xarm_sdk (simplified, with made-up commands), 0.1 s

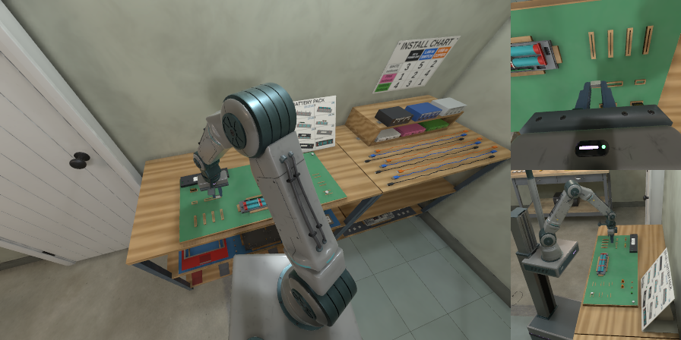R 419 308 89, 0 1 -100, -26 97 1, 18. Base. Camera 2 149 720, 66 -1 -75, -2 -100 0
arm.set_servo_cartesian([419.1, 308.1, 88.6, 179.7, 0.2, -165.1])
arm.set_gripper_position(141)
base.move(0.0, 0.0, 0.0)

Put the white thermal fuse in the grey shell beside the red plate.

arm.set_servo_cartesian([419.1, 250.3, 86.5, 179.8, 0.0, -165.1])
arm.set_gripper_position(0)
